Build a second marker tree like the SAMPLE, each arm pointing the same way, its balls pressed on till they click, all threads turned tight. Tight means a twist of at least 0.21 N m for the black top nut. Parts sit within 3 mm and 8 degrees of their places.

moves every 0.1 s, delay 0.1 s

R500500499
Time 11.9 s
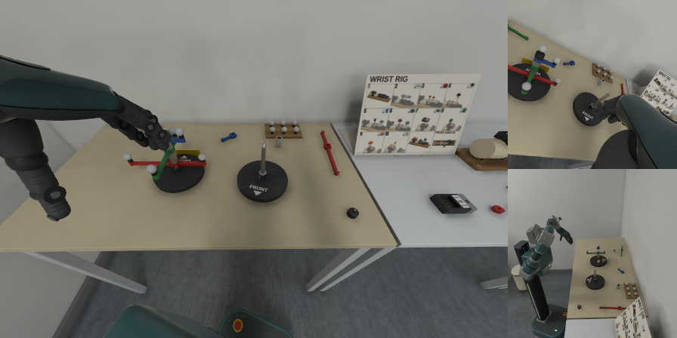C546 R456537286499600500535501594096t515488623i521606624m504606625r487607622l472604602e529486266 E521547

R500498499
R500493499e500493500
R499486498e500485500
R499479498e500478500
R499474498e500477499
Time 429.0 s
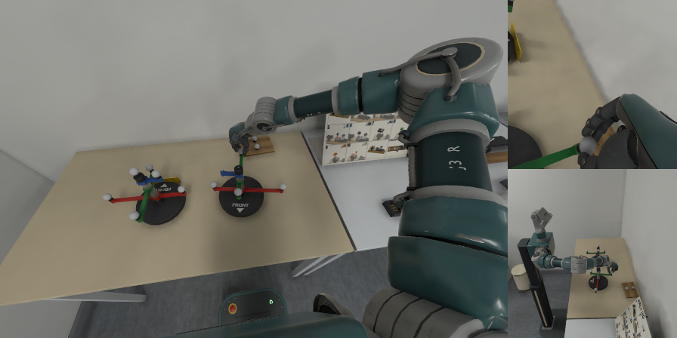C552 R487619365500600500428500570019t515527625i524561626m506562625r490540565l479539559e569533315 E492552

Rt501511497i499496498m500495498r500500497
Rr500500497l501500497
hold
Rr500500497l500500498
Rl500500498
hold
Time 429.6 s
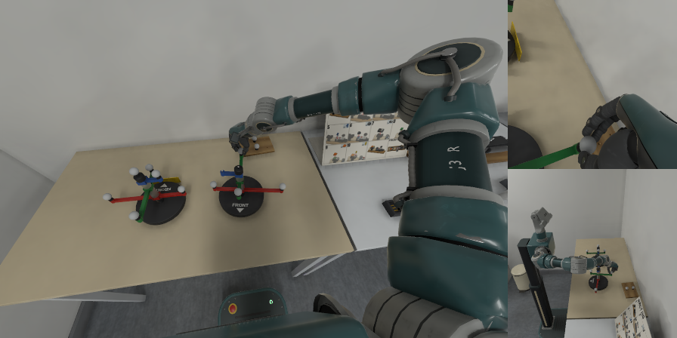C552 R487619365500600500428500570018t515528624i524561625m506562625r490540560l479539554e569533315 E492552

Rr500501498l500501498
R500499499
hold
R501499499r500501499l500501499
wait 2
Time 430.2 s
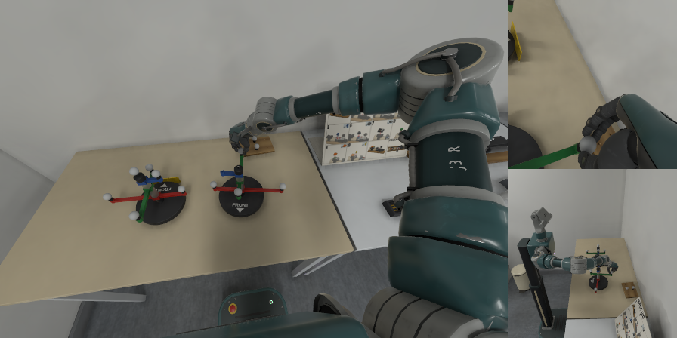C552 R487619365500600500428500570018t515528624i524561625m506562625r490541557l479540552e570533315 E492552

Rr499501499l500501499
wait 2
Rt500505499i500498500m500497499
Rt500501500i500499500m500499500r501500500l500499500
Rt500499500i500501500m500501500
Rt500499500i500502500m500502500
Rt500498500i500503500m500503500
Rt500498500i500503500m500503500
Rt500494500i500508500m500507500r500498503l500500503
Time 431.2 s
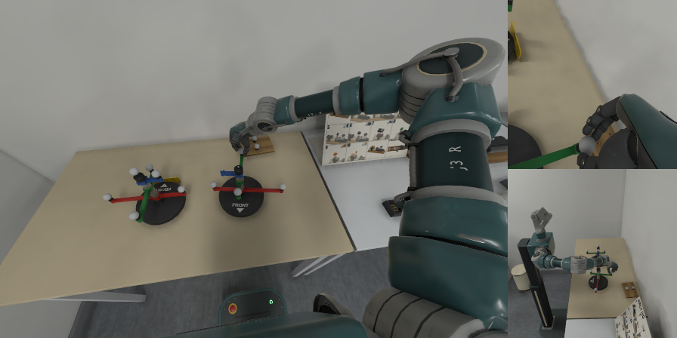C552 R487619365500600500428500570024t515526625i524564626m506565625r491542556l478541551e570533315 E492552

Rt500496500r499498506l501499503
Rt500498500l501499506
Rr500500503l501500504
Rr500500502l500500502
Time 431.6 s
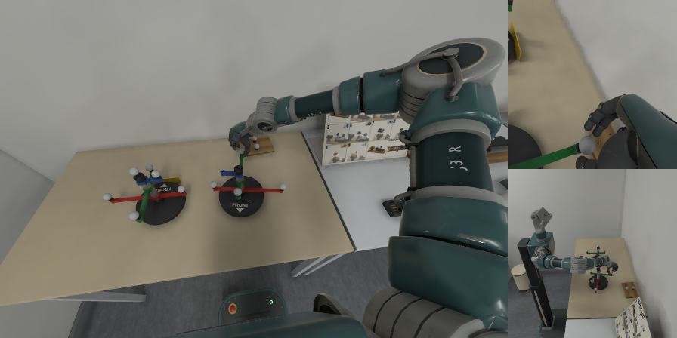C552 R487619365500600500428500570034t515522625i524571626m506571625r490540562l478540555e570533315 E492552

Rr500500502l500500502
Rr500500502
Rr500500502
R500499498r500500502l500500501
Rr500500502
R499494498l501500501
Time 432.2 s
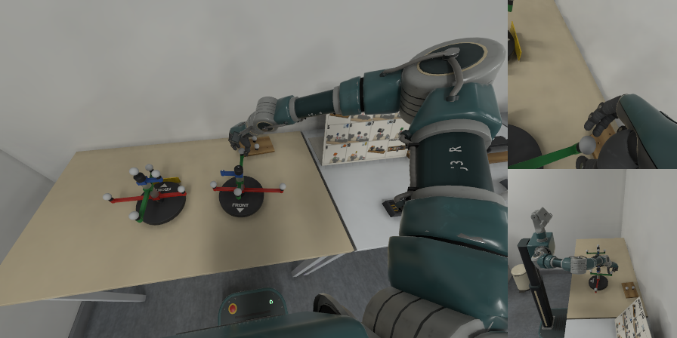C552 R487619365500600500428500570034t515522625i524571626m506571625r490540565l478540558e570533315 E492552

R499485498
R496475495500503500500l501499501
R492467488500508500500
R485468476500515500500e495482496
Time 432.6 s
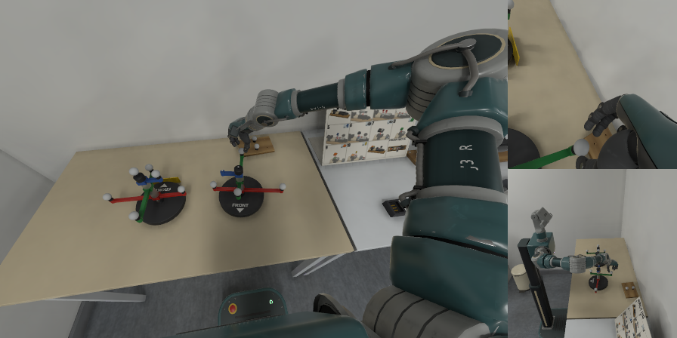C552 R487612364500600500430500572034t515522625i524571626m506571625r490540566l479539560e571531313 E492552

R479473464500522500500e490486499
R477480457500528500500e481486502
R477485456501530500500e471484504
R480492458501529500500
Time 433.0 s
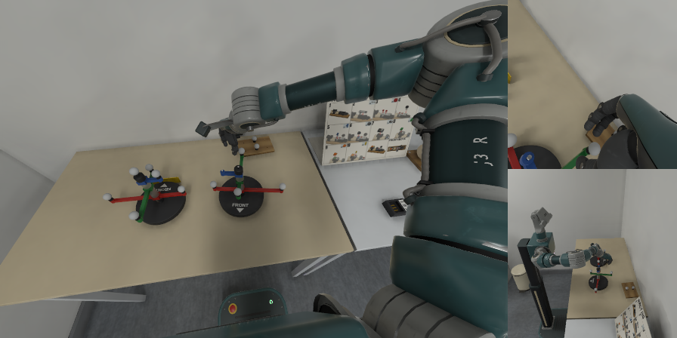C552 R479602351500600500456500590034t515522625i524571626m506571625r490540566l479539560e567524313 E492552

R483501461500526500500
R488509471499520500500
R493516482499512499500
R497514492
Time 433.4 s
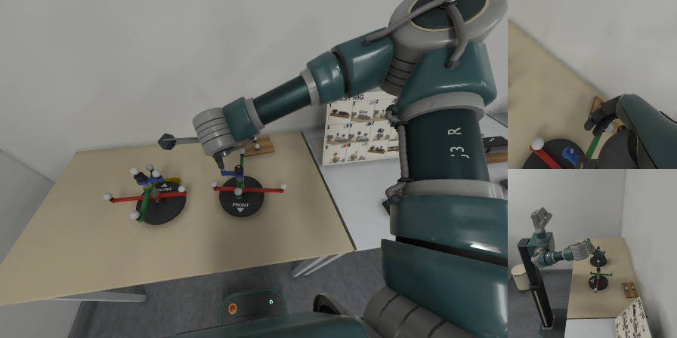C552 R474603338499600500487500599034t515522625i524571626m506571625r490540566l479539560e554520315 E492552

R499508496
R500502498500500500500
hold
hold
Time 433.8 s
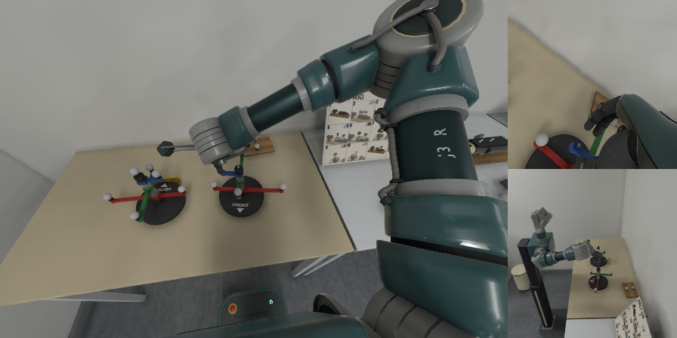C552 R474606336500600500489500599034t515522625i524571626m506571625r490540566l479539560e551522316 E492552

R498507500
R498514500
R498520500
R498519500
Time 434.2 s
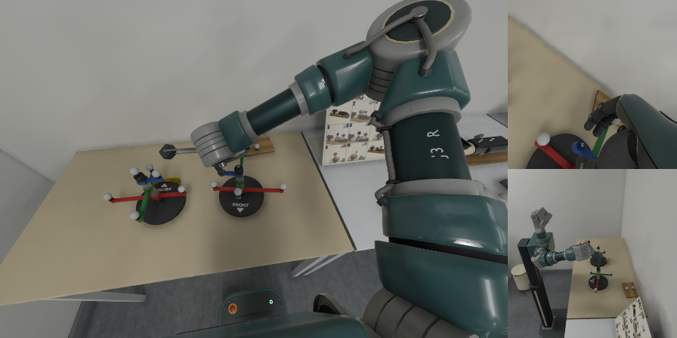C552 R473609337500600500489500599034t515522625i524571626m506571625r490540566l479539560e550523317 E492552

R499515499
R500511498
hold
R499502499
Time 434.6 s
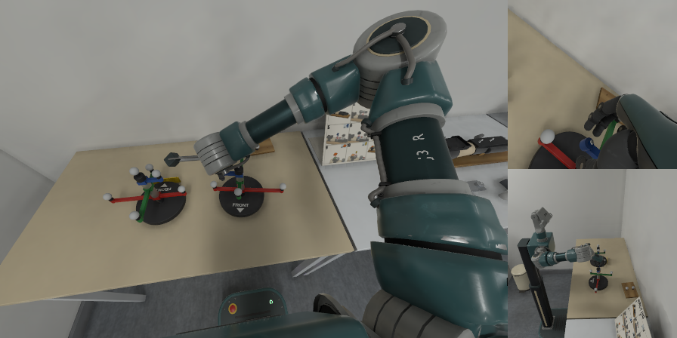C552 R473615337500600500489500599034t515522625i524571626m506571625r490540566l479539560e548527319 E492552

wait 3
Rt500506500i499494500m500495500
hold
Rt500506500i500494500m500495500
Rt500505500i500494500m500494500
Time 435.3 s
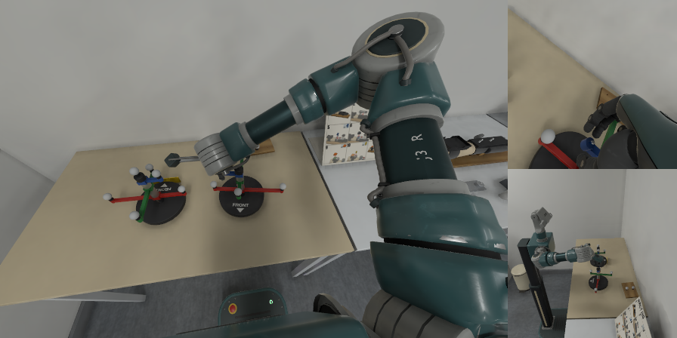C552 R473616337500600500489500599026t515526625i524567626m506567626r490540566l479539560e548528319 E492552

Rt500505500i500494500m500495500
Rt500505500i500494500m500494500
Rt500505500i500494500m500494500
Rt500505500i500494500m500494500
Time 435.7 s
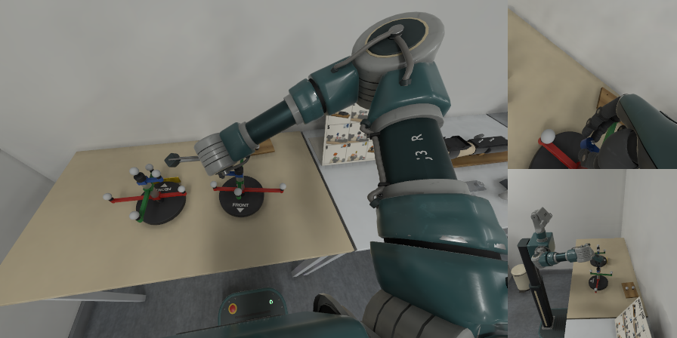C552 R473616337500600500489500599013t515532625i524560626m506561626r490540566l479539560e548528319 E492552

Rt500501499i500493499m500499499
Rt500506498i499497499m500498498
Rt501512496i499497498m500495497r500500498l500501498
Rt501513496i499497498r500500497l500500497
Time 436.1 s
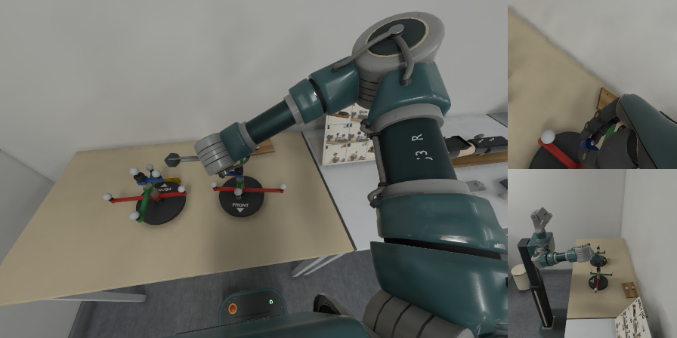C552 R473615337500600500489500599009t515532625i524555626m506558625r490540566l479539560e548528319 E492552

Ri499496498r500500497
Ri499495498r500500497l501500497
Rm499494498r500500497
Rr500500497l501501498
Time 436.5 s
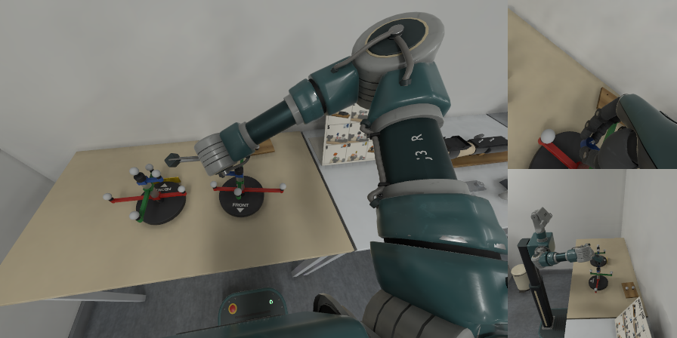C552 R473616337500600500489500599008t515534624i524556625m507558625r490540563l479539556e548528319 E492552

Rr500500497l500500498
Rt501512496i498495498l500500498
R499499498r500501497l500500498
R499499497m500493497l500501498
Ri499494498
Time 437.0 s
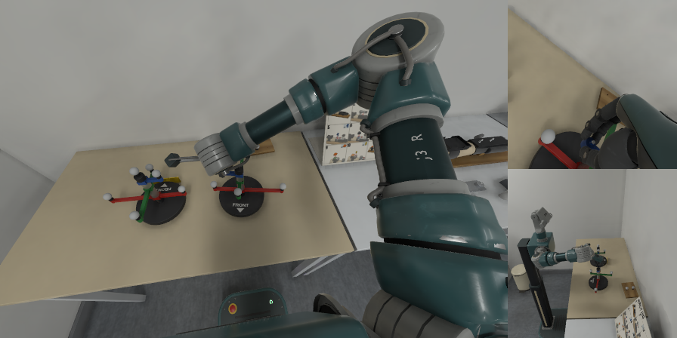C552 R473616337500600500489500599007t515535624i524556625m506558625r490540559l479540553e548528319 E492552

R499499497r499501499l500501499
Rl500501499
Rt502512496r500501499
hold
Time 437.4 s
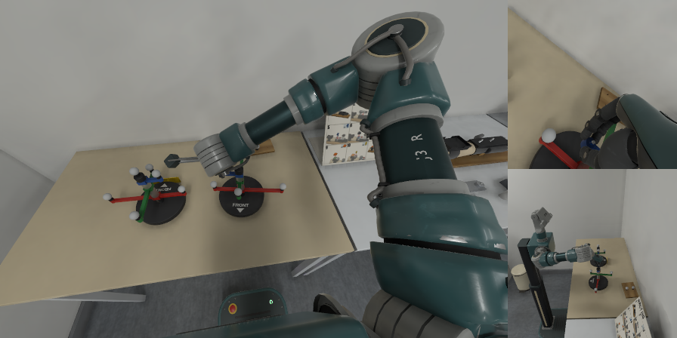C552 R473616336500600500489500599007t515535624i524556625m506558625r490541557l478541551e548528319 E492552

hold
Rt501507498i499497499m500496498
Rt499500500i500499500m500499500
Rt500499500i500501500m500501500
Rt500499500i500502500m500502500
Rt500498500i500503500m500502500
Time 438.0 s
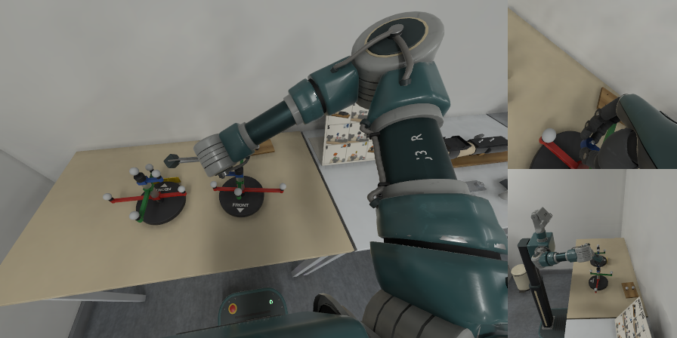C552 R473615336500600500489500599010t515533624i524556625m506559626r490542556l478541551e548528319 E492552

Rt500498500i500503500m500503500
Rt500492500i500510500m500508500r499500503l500500502
Rt500488500i500514500m500512500r500499504l500499503
Rt500491500r500499503l501498506
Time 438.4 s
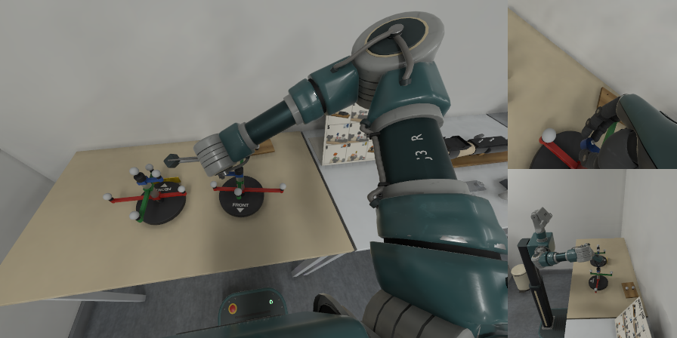C552 R473615336500600500489500599018t515530624i524561625m506564626r490542557l478541551e548528319 E492552

Rr500499506l500499504
Rl500500503
Ri499501500r500500504l500500502
Rr500500502
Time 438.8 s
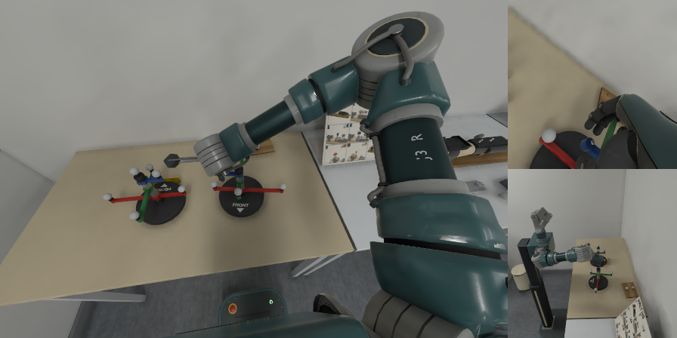C552 R473615336500600500489500599037t514521624i524573625m506573626r490540564l478540557e548528319 E492552

Rl500500501
Rr500500501l500500501
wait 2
R500499498
R500493498
R499483499
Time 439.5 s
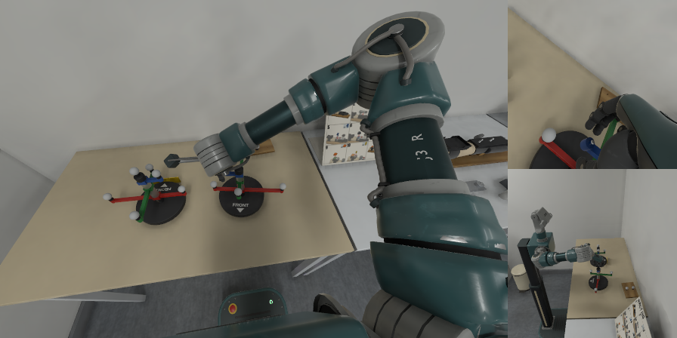C552 R473615336500600500489500599038t514521624i523573625m506573626r490540566l478540559e548528319 E492552

R501473499500496500500
R506466499500488500500
R513467499500478500500e540480483
R517473499500471500500e549487481
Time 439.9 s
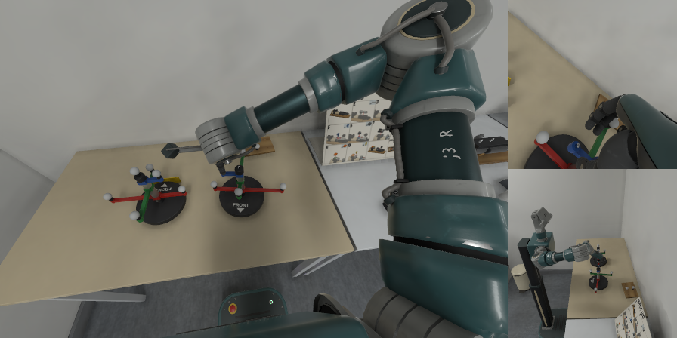C552 R475604336500600500479500598038t514521624i523573625m506573626r490540566l478540559e554522316 E492552

R519481499500467500500
R519487499499466500500
R518493498500467500500
R515500498500470500500
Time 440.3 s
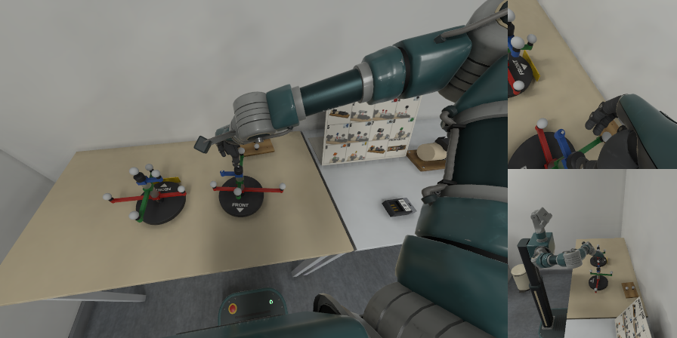C552 R482597336500600499438500578038t514521624i523573625m506573626r490540566l478540559e572519309 E492552

R511508498500476499500
R507515499500485499500
R503515499500492500500
hold
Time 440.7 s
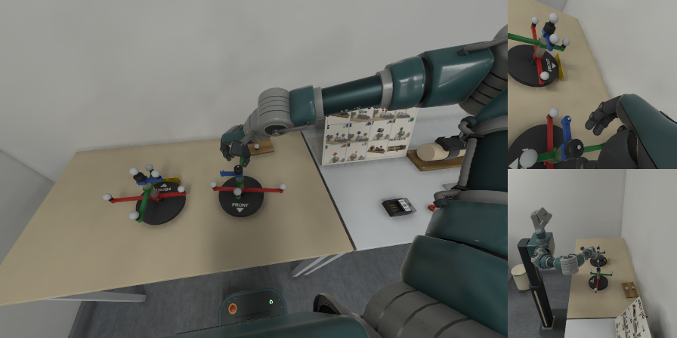C552 R487601336500600500418500558038t514521624i523573625m506573626r490540566l478540559e581523305 E492552

hold
hold
hold
R498507499e496502503
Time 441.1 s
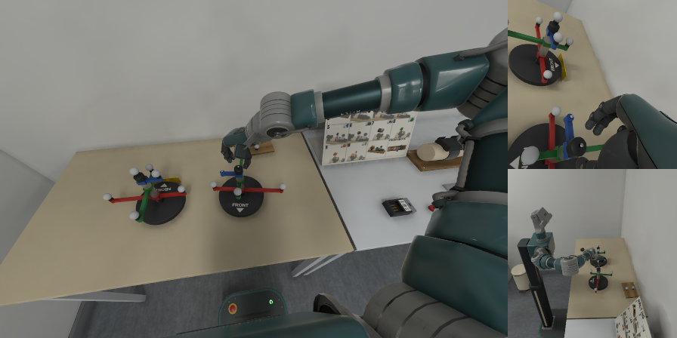C552 R487602336500600500417500556038t514521624i523573625m506573626r490540566l478540559e582525305 E492552

R498515501501500499500e495504505
R498520501
R498519500
R498515499
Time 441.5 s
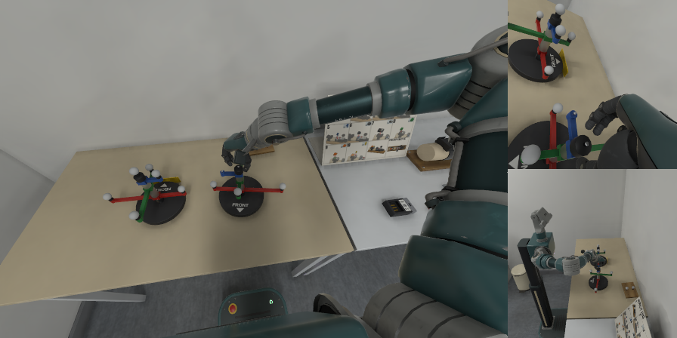C552 R487608337500600500417500556038t514521624i523573625m506573626r490540566l478540559e580526307 E492552

R499511498
hold
hold
hold
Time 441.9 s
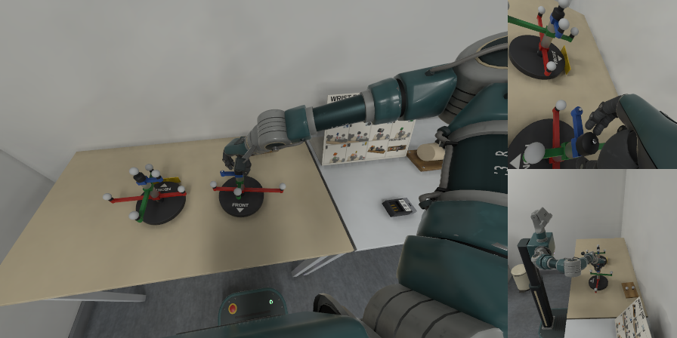C552 R487611337500600500417500556038t514521624i523573625m506573626r490540566l478540559e580529309 E492552

R499500499500501500500t501503500i500497500m500496499
Rt501505500i500495500m500494499
R499500499500501500500t500505500i500495500m500494500
R499499499500501500500t500505500i500495500m500495500
Rt500504500i500495500m500495500
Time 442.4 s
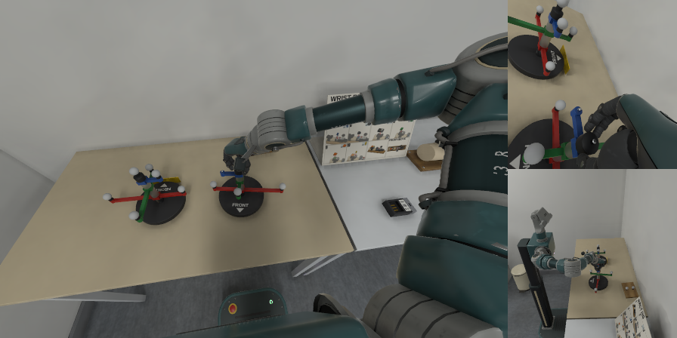C552 R487612337500600500418500557028t515525624i523568625m506567625r490540566l478540559e580529309 E492552

R499500498500503500500t500499500i500495500m500495500
R499500498500509500500t500501500i500499500m500499500
R499500498500516500500t501514496i499495498m500495497r500500499
R499500498500525500500t503527491i499489496m499489495r500500497l501500498
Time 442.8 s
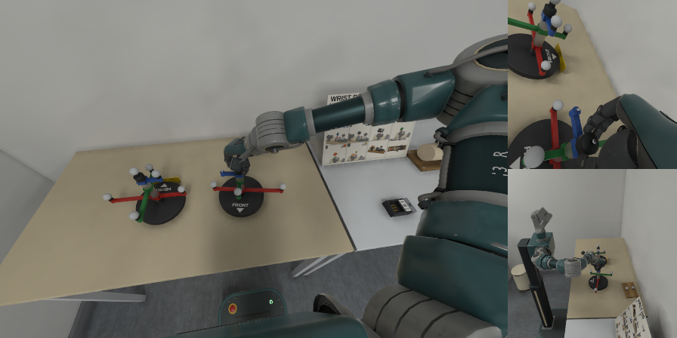C552 R487612337500600500423500564025t515525625i524565626m506565626r490540566l478540559e580530309 E492552

R499499499501533500500t505534486i498484494m499484492e486504509
R499499499501538500500m499484493r500500497l501501497
R499498499501539500500i497484494r500500497
R499498499500539500500r500500497l500500498
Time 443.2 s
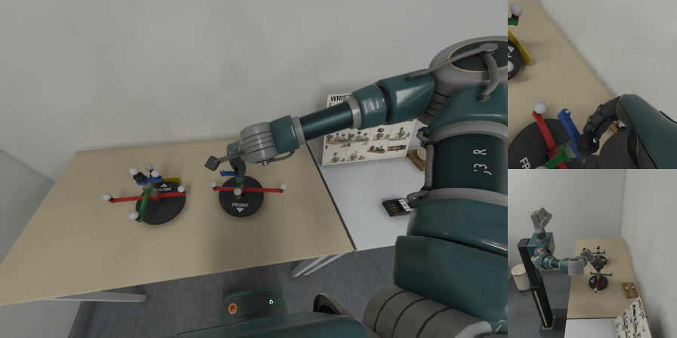C552 R487612337500600500459500591020t514529624i524565625m506564625r490540563l479540556e575532312 E492552

R499498499500537500500r500500497l500500498
R499498499500527500500
R499498499500517499500r500501497l500501498
R500498499500514499500
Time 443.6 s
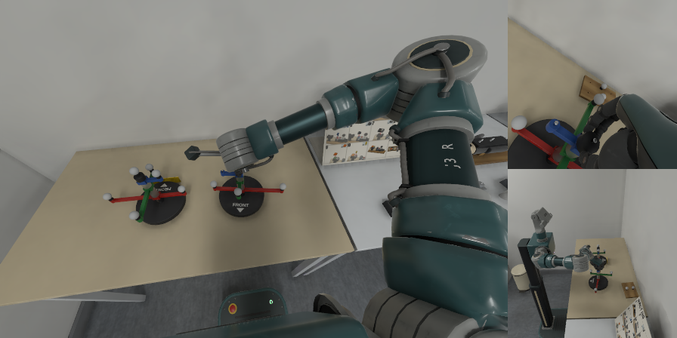C552 R487612336500600500501500600020t514529624i523565625m506564625r490540559l479540554e564533317 E492552

R500498499500516499500e484497504
R500498499500518500500r500501498l500501498
R500498499500518500500
R500498499501518500500
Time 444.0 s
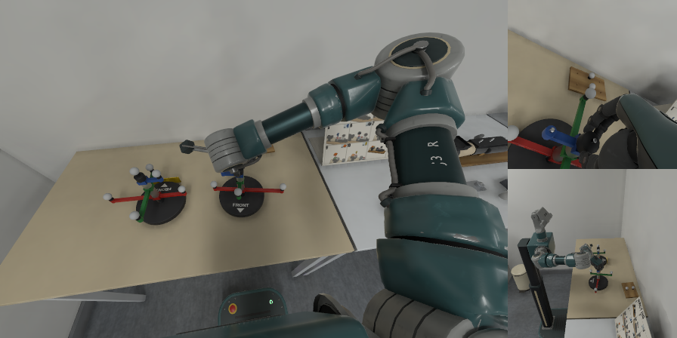C552 R487612336500600499523501597020t514529624i523565625m506564625r490541557l478542552e558533319 E492552

R500498499501517500500r499502499
R500498499500514500500
R500498499500510500500
R500498499500507499500
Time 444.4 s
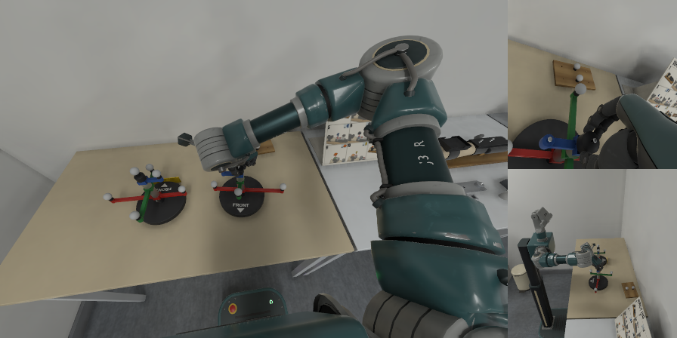C552 R487612336500600500543501590020t513529624i523564625m506564625r490543556l478542551e553534320 E492552

R500498499500506499500
R500498499500506500500
R500498499500506500500
R500498499500506500500t508532487m499484493
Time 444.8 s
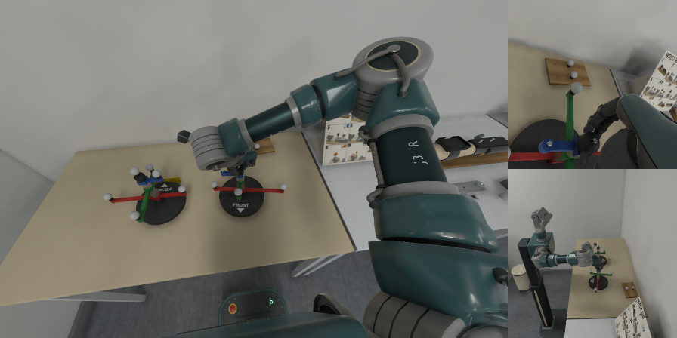C552 R487612336500600500551500586020t513529624i523564625m506564625r490543556l478542551e551534320 E492552

R500498499500505500500
R501498499500505500500
R501498499500505500500
R500498499500505500500
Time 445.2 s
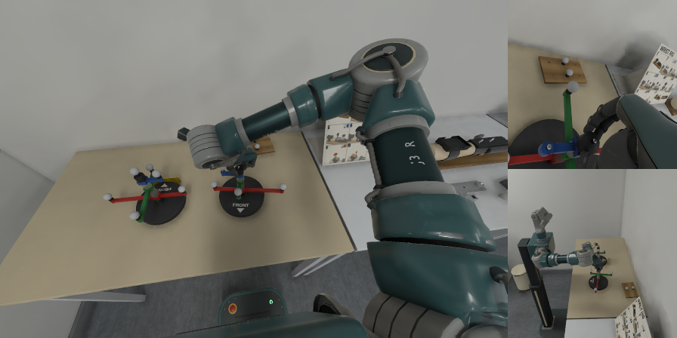C552 R487612336500600499556501583020t513529624i523564625m506564625r490543556l478542551e550535321 E492552

R500498499500505500500
hold
hold
R500498499500504499500t509533486i498483494
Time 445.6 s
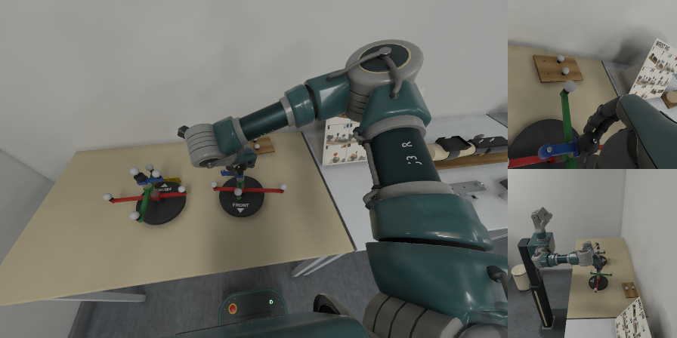C552 R487612336500600499560501580020t513529624i523564625m505564625r490543556l478542551e549535321 E492552

R500498498500507500500
R500498499500511500500
R500498499501513500500e490495500
R500498499501515499500e484487498
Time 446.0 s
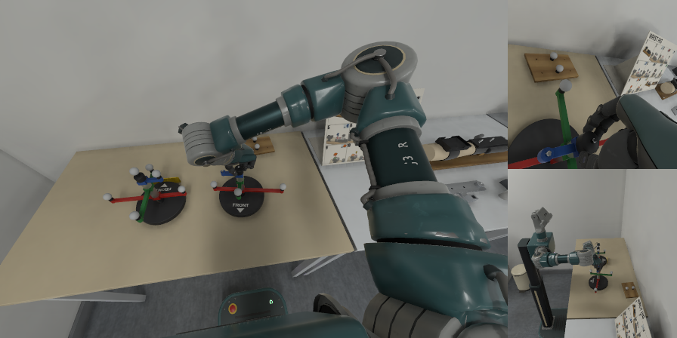C552 R487612336500600499568501573020t515529624i524564625m505563625r490543556l478542551e547536321 E492552

R499498499500516500500
R500498499500516500500
R500498499500515500500
R500498499500514500500
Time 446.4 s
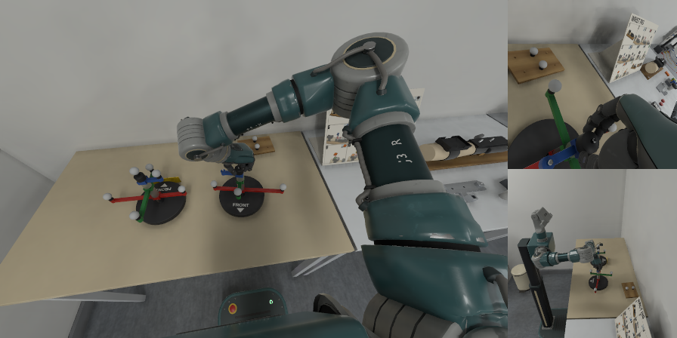C552 R487612336500600499582500557020t514529624i524564625m505563625r490543556l478542551e542533321 E492552

R500498499500513500500
hold
R500498499500504499500
hold
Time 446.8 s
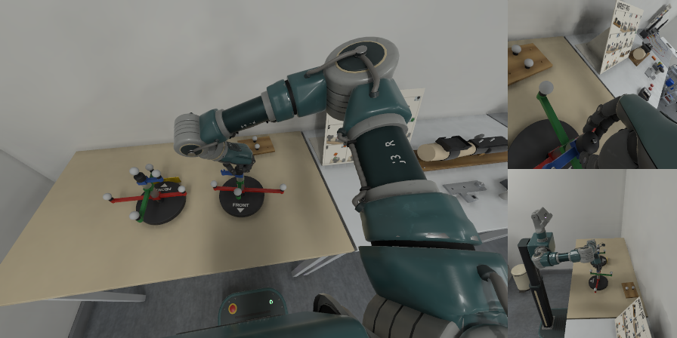C552 R487612336500600499589500546020t513529624i524564625m505563625r490543556l478542551e540535321 E492552

R500498499500501500500
hold
R500498499501499500500
R500498499501495500500
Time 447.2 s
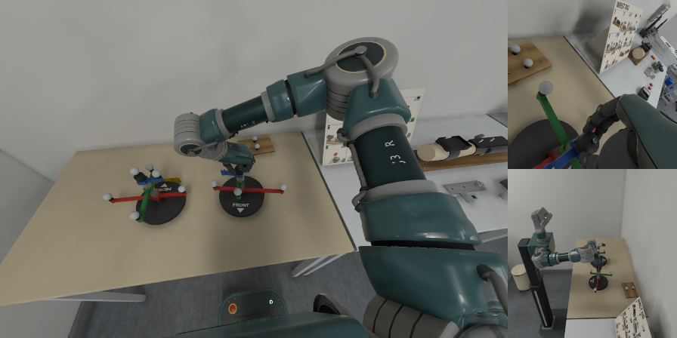C552 R487612336500600499589501545020t513529624i524564625m505563625r490543556l478542551e540535321 E492552

R500498499500491500500
R500498499500486500500
R500498499500483499500
R500498499500482500500
